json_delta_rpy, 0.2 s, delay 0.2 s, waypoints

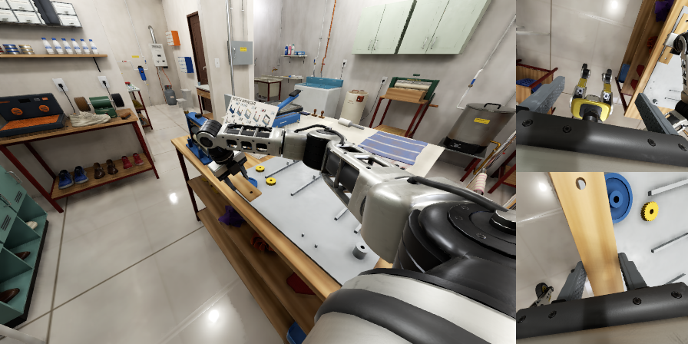R 521 -316 124, -2 -36 -93, -4 -93 36, 50. L 404 16 531, 0 0 -100, 0 -100 0, 110. Base. Head -40 34. Camera 108 -56 496, 63 -53 -56, -64 -77 0

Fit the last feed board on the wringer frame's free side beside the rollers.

{"right": {"position": {"x": 7.5, "y": 8.5, "z": -0.2}, "rotation": {"roll": -0.3, "pitch": -0.4, "yaw": 0.0}, "grip": 0.39}, "left": {"position": {"x": -0.5, "y": -0.5, "z": 0.2}}, "base": {"forward": 0.3, "left": 0.0, "turn_left": 0.0}, "head": {"pan": 0.6, "tilt": 0.0}}
